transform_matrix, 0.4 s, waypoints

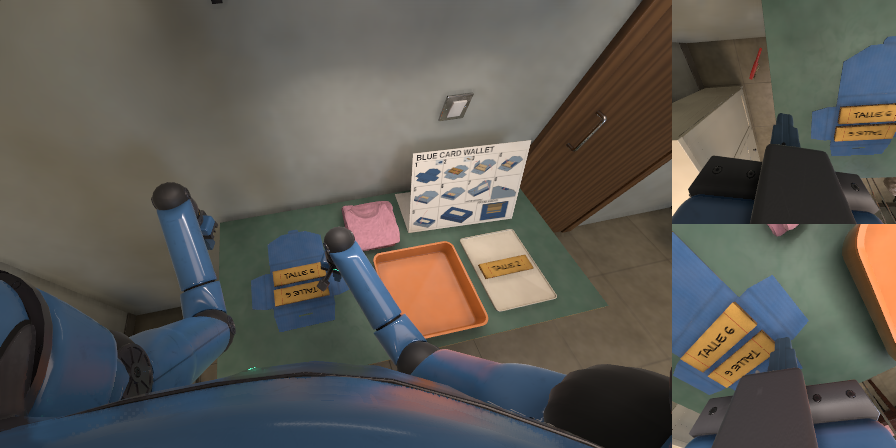R 422 20 81, 0 0 -100, -23 -97 0, 0. L 463 413 168, 0 0 -100, 3 -100 0, 0. Base. Camera 100 5 889, 54 4 -84, 7 -100 0
right matrix: 0.973 -0.233 -0.002 0.422 -0.233 -0.973 0.000 0.020 -0.002 0.001 -1.000 0.081; gripper: 0.000
left matrix: 1.000 0.030 0.000 0.463 0.030 -1.000 -0.002 0.413 0.000 0.002 -1.000 0.168; gripper: 0.000
base: 0.000 0.000 0.000

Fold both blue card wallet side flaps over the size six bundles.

right matrix: 0.991 0.131 -0.004 0.434 0.131 -0.991 -0.001 -0.019 -0.004 0.001 -1.000 0.062
left matrix: 0.991 0.133 0.001 0.384 0.133 -0.991 0.000 0.351 0.001 0.000 -1.000 0.097
